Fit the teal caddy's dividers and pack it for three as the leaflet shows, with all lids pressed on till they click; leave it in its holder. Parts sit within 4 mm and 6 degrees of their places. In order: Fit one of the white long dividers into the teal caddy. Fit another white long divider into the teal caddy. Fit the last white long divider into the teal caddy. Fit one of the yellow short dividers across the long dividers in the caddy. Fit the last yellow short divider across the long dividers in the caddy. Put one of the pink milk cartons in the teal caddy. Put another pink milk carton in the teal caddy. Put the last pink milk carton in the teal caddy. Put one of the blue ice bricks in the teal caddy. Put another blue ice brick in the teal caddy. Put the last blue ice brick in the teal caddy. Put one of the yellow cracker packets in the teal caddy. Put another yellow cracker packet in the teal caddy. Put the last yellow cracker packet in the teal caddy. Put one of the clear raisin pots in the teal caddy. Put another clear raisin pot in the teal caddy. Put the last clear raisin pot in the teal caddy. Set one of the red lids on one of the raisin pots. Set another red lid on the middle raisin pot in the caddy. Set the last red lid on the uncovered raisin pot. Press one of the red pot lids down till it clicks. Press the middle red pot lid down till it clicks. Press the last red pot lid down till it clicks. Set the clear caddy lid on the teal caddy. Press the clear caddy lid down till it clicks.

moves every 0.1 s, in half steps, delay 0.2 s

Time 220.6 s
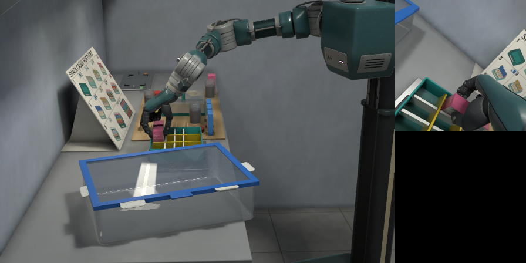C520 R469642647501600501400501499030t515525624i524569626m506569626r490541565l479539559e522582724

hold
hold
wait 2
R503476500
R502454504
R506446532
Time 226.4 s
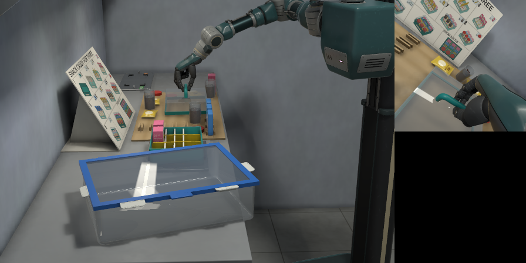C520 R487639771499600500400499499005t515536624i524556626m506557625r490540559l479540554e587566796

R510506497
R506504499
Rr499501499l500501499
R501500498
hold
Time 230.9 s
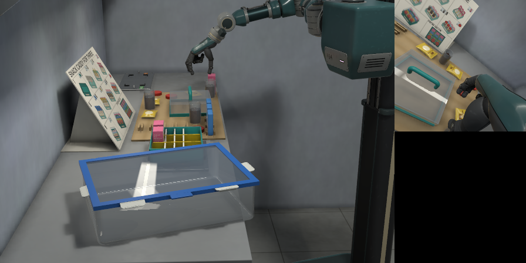C520 R504629801499600500400499502054t514512625i524581626m506581626r490540566l478539560e608563798

R538502593500504500500
R536502586
R526512562
R515518534
R508514513
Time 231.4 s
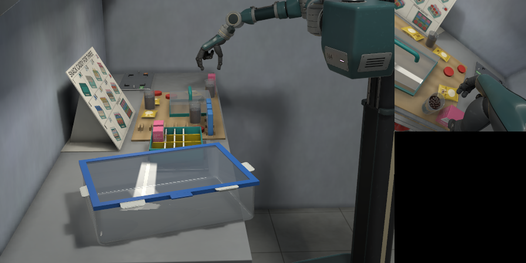C520 R513630823499600499400499504054t514512625i524581626m506581626r490540566l478539560e613565798

R504508505
hold
hold
hold
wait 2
R499498494
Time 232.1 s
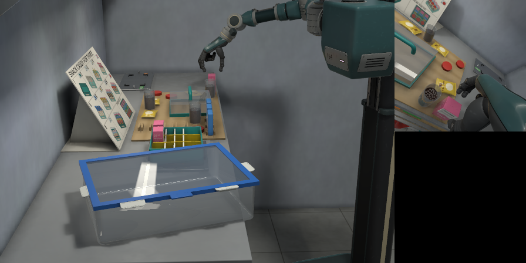C520 R514633827499600499400499504054t514512625i524581626m506581626r490540566l478539560e613567798

hold
hold
hold
R500516497503502500500t501506500i500494500m500494500
R498534499t501511500i500489500m500488500
R498540499t500512500i500487500m500487500
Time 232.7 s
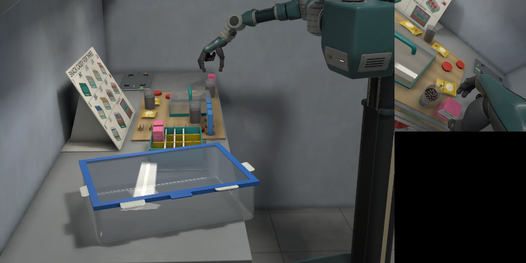C520 R514634826500600500400500505052t515513625i524580626m506580626r490540566l478539560e612566798

R498536499t500511500i500493500m500494500
R500526497t500504500i500495500m500496500
R502516497
Rt500504499i499494499m500495499r500500499l500500499
Rt501507498i499494498m500494498r500500497l501500497
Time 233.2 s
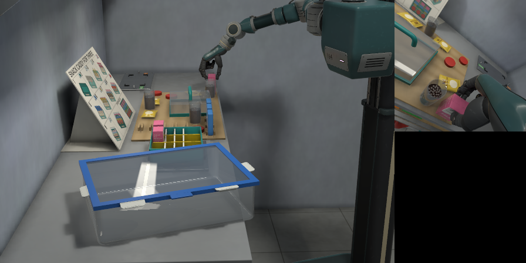C520 R513642827500600500400500505029t515524625i524568626m506569626r490540566l478539560e610568798

Rt500507498
Ri500496499r500500497l501501497
Rr500500497l501500498
Rr500500497l500500498
Rr500500497l500501498
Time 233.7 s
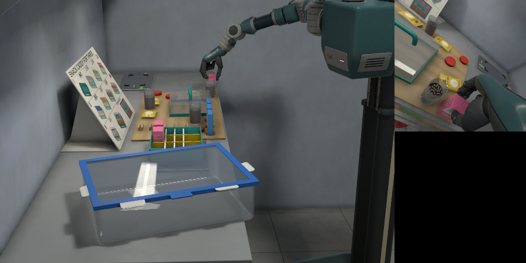C520 R514643827500600500400500505023t515527624i524564625m506565625r490540563l479539556e610568798

Rr500501498
Rr500501498l500501499
R501496498r500501499
R501474498r500501499
R501446496t501504500
R500416493m500498500
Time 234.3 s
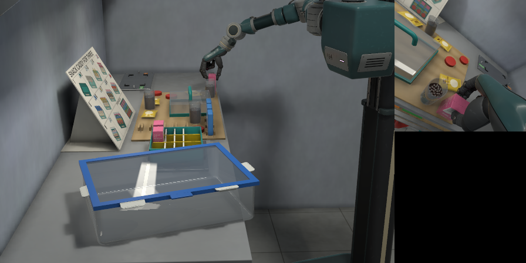C520 R514643827500600500400500505023t515527624i524564625m507565625r490541559l478541554e610568798

R498398486
R493408460t500504499r500500501l500500501
R485432426e506488499
R478462402t500503500r500500502l501499502
R475484392500498500500t500502500i500498500r500500502l501499502
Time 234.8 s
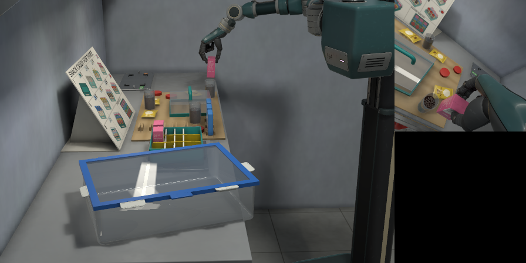C520 R512620819500600501400500505024t515526624i524564625m507565625r490541560l478540554e615562797

R475496387r500500503l501499502
R475496387l500500502
R475496387
R476498388498498499500r500499501l500500501e459504502
R475496387e453514503
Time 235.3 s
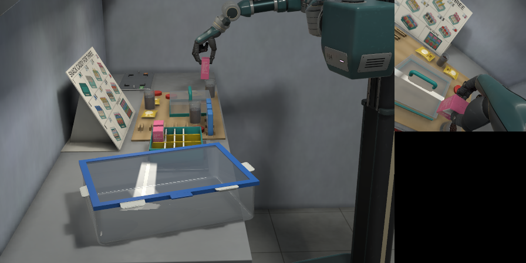C520 R506618793500600501400500504024t515525625i524564626m507564625r490541563l479539557e612559797

R475496387r500500501l500500501
R476494388499498502500
R477496386
R477496386
R477496386500498500500
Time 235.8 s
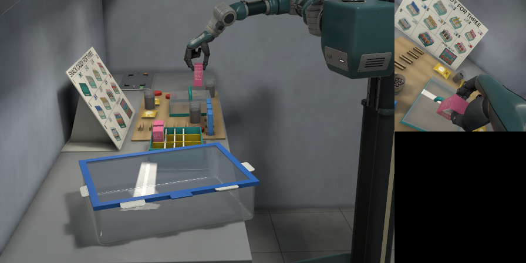C520 R498617761500600500400500502024t515525625i524564626m507564625r490541564l478540558e596562797

R478496389
R478494389
R479494387500498500500
R479494387
R479494387
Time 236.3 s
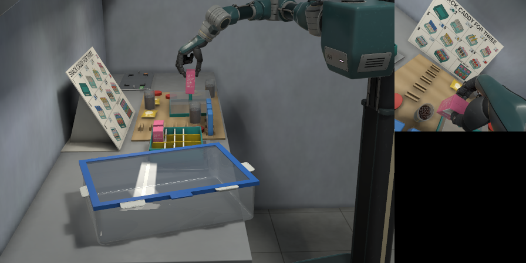C520 R491617734500600500400500502024t515525625i524564626m507564625r490541564l478540558e577566793

R479494387
R479494387500498500500e410514436
R479494387
R479492387499498502500
R481494388
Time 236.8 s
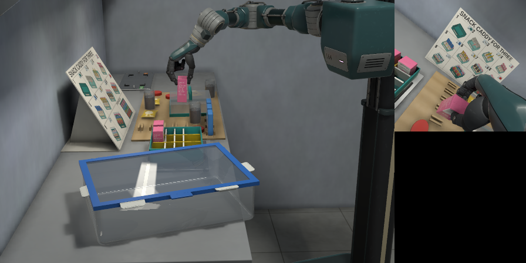C520 R484616701501600500400501500024t515525625i524564626m507564625r490541564l478540558e547573775

R481494388
R481494388e438500406
R479494387499498502500
R481494388
R481494388500498500500
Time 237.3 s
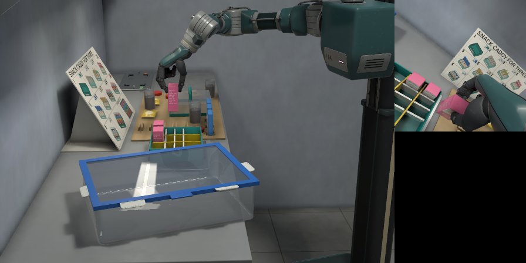C520 R478615675501600499400501499024t515525625i524564626m507564625r490541564l478540558e532575756

R479494387
R478494389
R480498393500498503500e481494394
R483520402e490500406
R486542418
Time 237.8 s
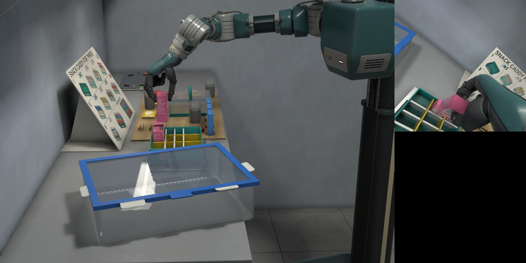C520 R472614645502600499400502498024t515525625i524564626m507564625r490541564l478540558e522575728

R493552450
R499546482
R502530501
R502514501
hold
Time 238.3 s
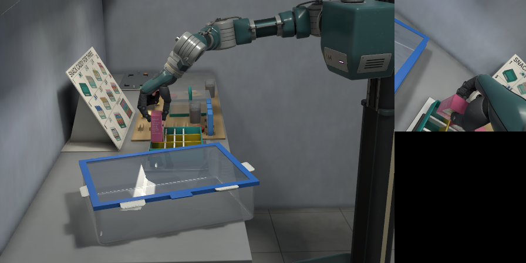C520 R469625631501600500400501497024t515525625i524564626m507564625r490541564l478540558e521578711

hold
hold
hold
hold
hold
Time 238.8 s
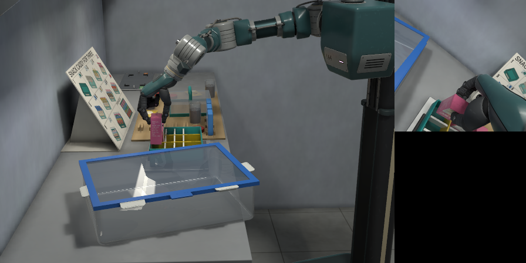C520 R469626631501600499400501497024t515525625i524564626m507564625r490541564l478540558e521580711

R504498501
hold
hold
hold
R500504500499500494500
R500512500500500490500
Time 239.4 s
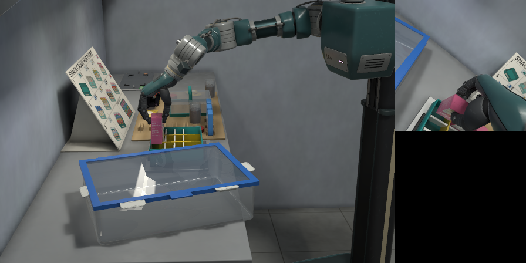C520 R469626631501600499400501497024t515525625i524564626m507564625r490541564l478540558e521580711

R500522500
R501528498500500497500
R504538498
R504544498
R504544498e504516495
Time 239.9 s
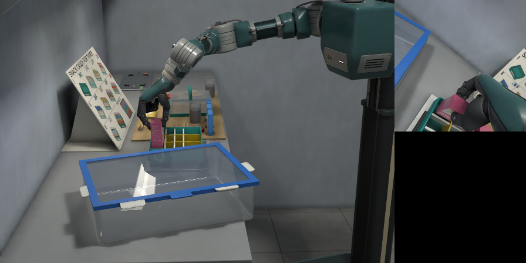C520 R469631631506600499400506498024t515525625i524564626m507564625r490541564l478540558e521583710

R504538498
R503526500
R503518500
hold
R504502498
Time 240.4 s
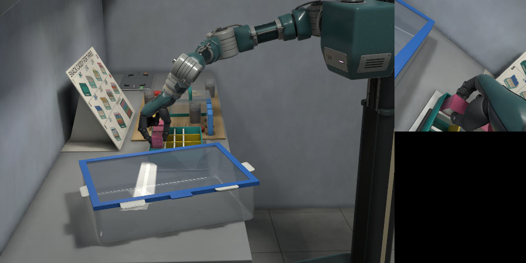C520 R469641631506600499400506498024t515525625i524564626m507564625r490541564l478540558e522587710

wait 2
Rr500500501
Rt500500499i500501500m500502500l501500501
Rt500497500i500507500m500507500
Rt500494500i500510500m500510500r500499501
Ri500509500
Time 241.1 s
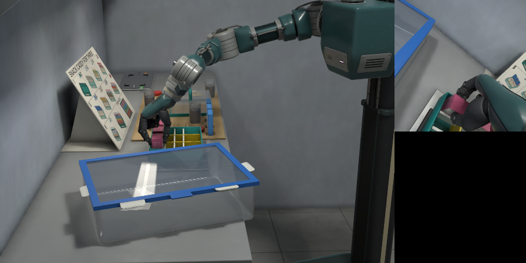C520 R469642631506600499400506498025t515525624i524565626m507565625r490541565l479540559e522587710

hold
hold
hold
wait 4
R503480500
R501460498
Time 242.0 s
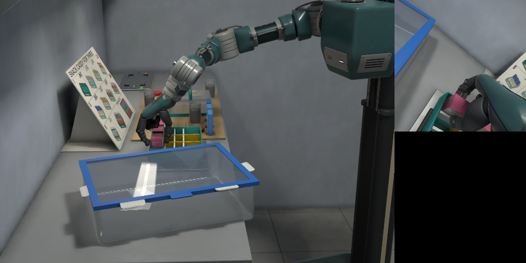C520 R469642631506600499400506498041t514519625i524575626m507574625r490540566l479540559e522587710

R501440498
R503432500
R502442501
R501460498
R501480498
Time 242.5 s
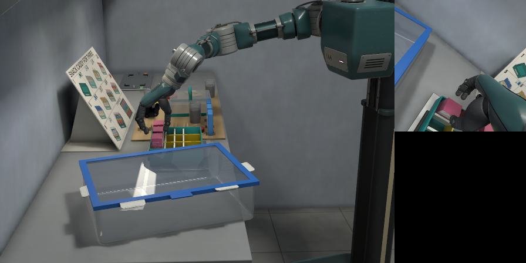C520 R469631631506600499400506498041t514519625i524575626m507574625r490540566l479540559e521582711

hold
R503498500
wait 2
Rt501496500i499505501m499496498
Rt500487501i496515501m498483488
Rt500477500i495523500m499471468
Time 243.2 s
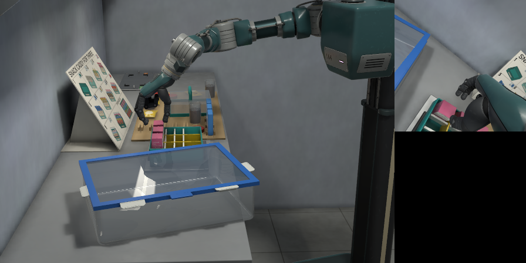C520 R469626631506600499400506498041t514519625i524575626m507574625r490540566l479540559e521580711

Rt500474498i494525497m500475458
Rt500481498i494517497m501487464
Rm501498484
Rt500496499m501499494
Rm500500497
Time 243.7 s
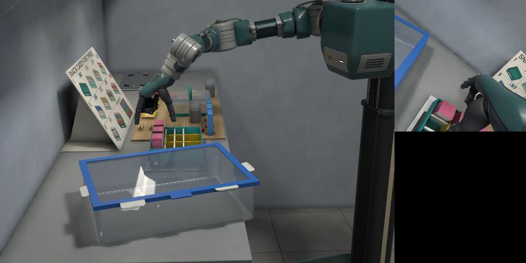C520 R469626631506600499400506498070t515490624i516606624m506543579r490540566l479540559e521580711

R504496501t501502501i500497501
R512480511502500501500t500508501i500492501e498486513
R520468527t500511501i500488501m500500499e498482533
R537478555499500504500t500513501i500490500e502492568
R553502579499500504500
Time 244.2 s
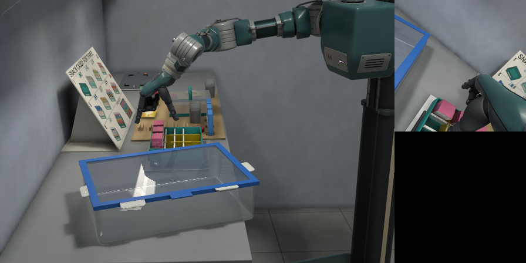C520 R469625632506600499400505498067t515490624i515600625m506544575r490540566l479540559e521579712

R561514592501500506500i500493499
R561516592501500506500t500503498i500489500
R560514590501500506500t500507499i500489500
R560514590501500506500t500510500i500489500
R560514590501500506500t500511500i500495500e540498597
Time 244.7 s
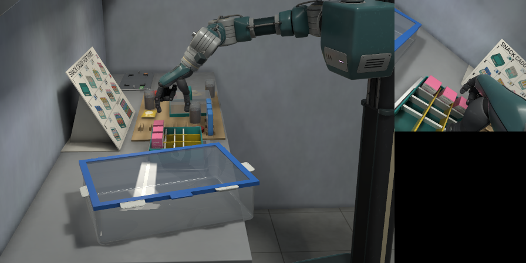C520 R482624652500600499400500498045t515504625i515585626m506543574r490540566l479540559e524580735

R562514591501500506500t500511500i500495500
R562512591i501490498m500500499r500500499
R562514591502500504500t500499500i500498500m501500500r500501500
R560514590501500506500t500501500m500500501
R557514585501500506500t500501500m500500501
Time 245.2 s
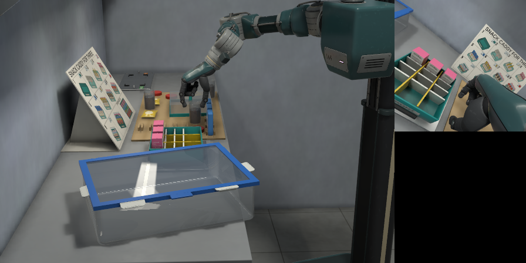C520 R499628679494600499400494498023t515519624i516570625m506543574r490540566l479540559e539580765

R542520561500500503500
R527524535
R514518515500500500500
R505510506
hold
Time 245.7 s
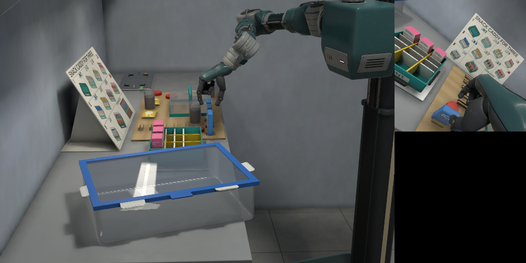C520 R510633696490600499401490498024t515520624i515573626m506543575r490541566l479540559e552579778

R503500500
hold
hold
R503510500t500506500i500494500
R503524500502500501500
R503530500i500494500
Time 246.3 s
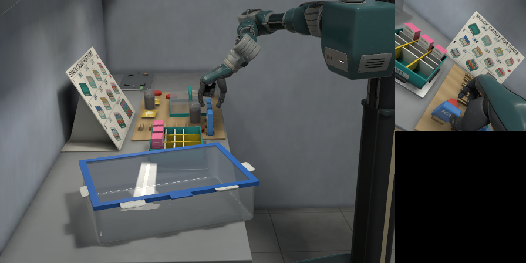C520 R510635696490600499401490498022t515521625i515572626m506543575r490541566l479540559e553580779

R503526500t500505500i500494500
R503518500t500504500i500494500
R504512498t500504500i500494500
R502506497t499505500i500494500
Rt500505500i501494500
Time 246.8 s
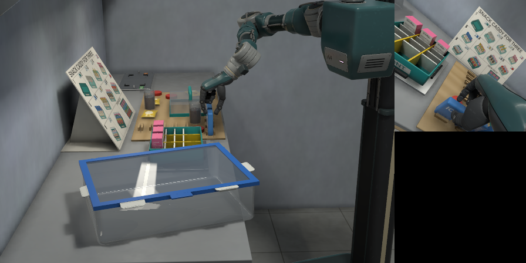C520 R510641697490599500401490498009t515529625i516562626m506543575r490541566l479540559e552582778

Rt500501500i500498500
Rt501504499i501494498m500500499
Rt501509497i501490496m500500497r500500497l500500498
Rt501512496i502488495
Rt501512496i502489496m500500497l500500497
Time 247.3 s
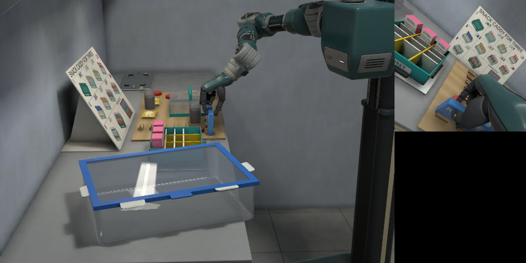C520 R510641696490599500401490498007t515530625i516559626m506543574r490541566l479540559e552582778

Rt501513496i502488496m500500497r500500497
R503494500m500500497l501500498e500488503
R503472500m500500497r499500497l501501498
R498444496
R488422483t501512497m500500497r500500497l500500498
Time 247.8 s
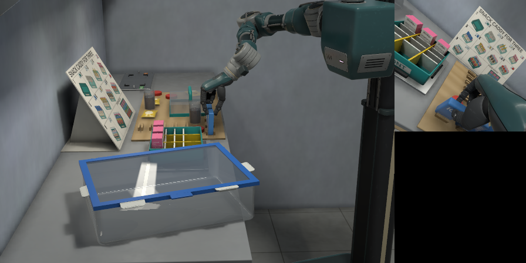C520 R510640697490599500401490498006t515531624i516559625m506544569r491541561l479540555e552582778

R471414466
R450432443m500500497r500501497l500500498
R433460426
R425484417m500500497l500501498e432500420
R423494416
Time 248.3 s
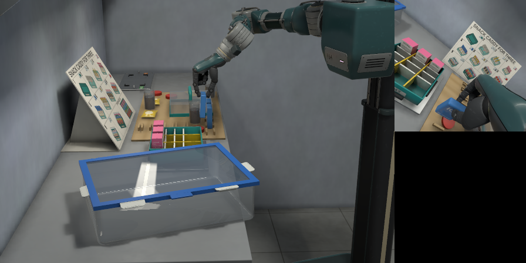C520 R499622686490600500401490498006t515531624i516559625m507544565r490541557l479540552e541578769

R425496417m500501498r500501499l500501499
R430498420
R448506439
R469514465
R486514485
